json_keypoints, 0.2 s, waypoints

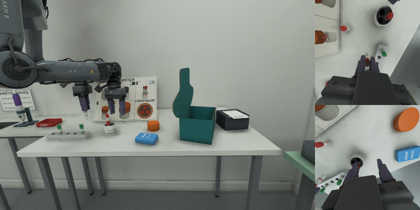R 309 -86 118, 0 1 -100, 56 -83 0, 57. L 178 45 138, 0 -1 -100, -56 -83 1, 16. Base. Camera 118 -811 330, 49 83 -25, 85 -52 -6
{"right": {"points": [308.9, -86.5, 237.6, 287.3, -54.1, 117.8, 330.5, -117.6, 117.4]}, "left": {"points": [177.8, 45.7, 257.6, 167.4, 29.8, 137.7, 187.9, 59.7, 137.5]}, "base": [0.0, 0.0, 0.000]}

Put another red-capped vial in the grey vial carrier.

{"right": {"points": [354.6, -106.4, 242.6, 319.7, -66.0, 122.9, 389.5, -145.5, 122.4]}, "left": {"points": [211.1, 13.1, 266.6, 204.8, -1.1, 146.6, 218.0, 27.4, 146.6]}}
